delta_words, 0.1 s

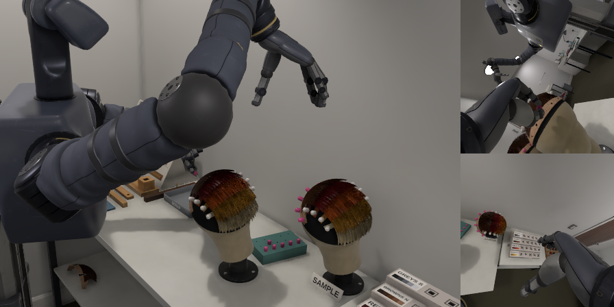R 115 230 896, 0 100 0, 98 0 21, 96, tips 15 -12 123, 21 106 124, 4 106 125, -13 107 122, -28 104 102. L -92 559 1308, 40 62 -68, 29 62 73, 0, tips 15 -36 124, 16 -57 125, 6 -45 62, -10 -42 56, -22 -42 51. Base. Camera 849, 1 36 93, 100 -3 0

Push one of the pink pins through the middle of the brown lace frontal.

R right 0 L right 3 down 3 near 3 tipaway 0t501488496i502512496m500500501r500500500l501501501 B500500500
